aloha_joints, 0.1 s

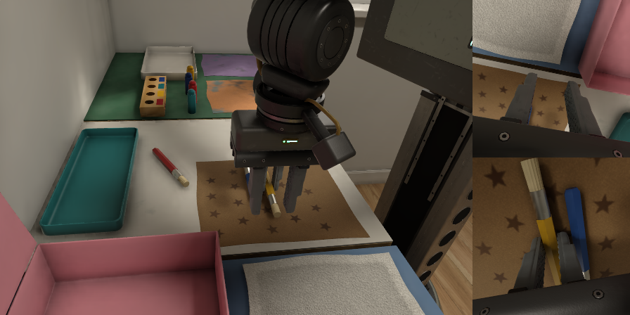R joints 101 -5 -123 100 -55 6 -60, 446 -8 25, -1 0 -100, 96 -29 -1, 16. L joints 111 19 -115 94 -71 19 57, 555 166 160, 0 0 -100, 96 -29 0, 34. Torso joints 680. Base. Camera 741 424 441, -37 -73 -57, -91 42 6
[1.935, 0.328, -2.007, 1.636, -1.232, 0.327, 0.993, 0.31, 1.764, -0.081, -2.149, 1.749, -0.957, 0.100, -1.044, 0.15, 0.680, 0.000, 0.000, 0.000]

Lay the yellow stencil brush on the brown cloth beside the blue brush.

[1.936, 0.329, -2.007, 1.637, -1.232, 0.327, 0.994, 0.31, 1.743, -0.083, -2.159, 1.736, -0.951, 0.082, -1.049, 0.08, 0.681, 0.000, 0.000, 0.000]
